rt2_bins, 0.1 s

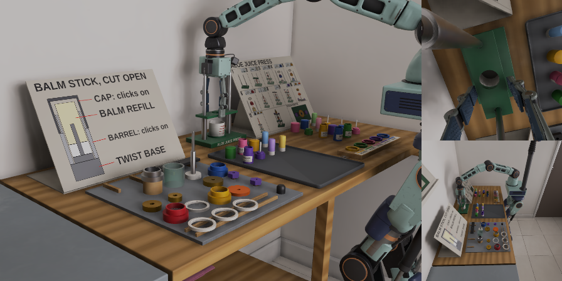R 659 225 114, 1 1 -100, -100 1 -1, 63. Base. Camera -414 1447 441, 64 -72 -26, -75 -67 1

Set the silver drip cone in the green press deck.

0 128 128 133 128 128 128 125 128 128 128
